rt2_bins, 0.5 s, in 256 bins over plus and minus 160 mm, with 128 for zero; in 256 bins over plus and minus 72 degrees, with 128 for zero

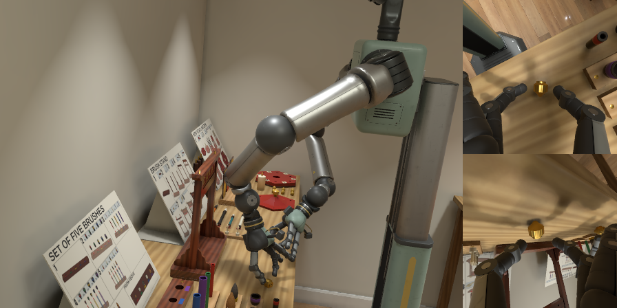R 325 31 42, 57 49 -66, -57 82 11, 40, tips 0 -30 145, 23 99 133, 0 27 147, -23 102 129. L 322 251 39, -39 18 -90, 51 86 -5, 41, tips 0 30 145, 23 -102 129, 0 -28 147, -23 -102 129. Base. Camera 283 1555 743, 13 -96 -25, -98 -16 9

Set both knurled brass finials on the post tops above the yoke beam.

0 127 128 112 128 128 128 175 128 128 128 128 128 128 128 128 128 128 128 128 127 127 114 128 128 128 173 128 128 128 128 128 128 128 128 128 128 128 128 128 128 128
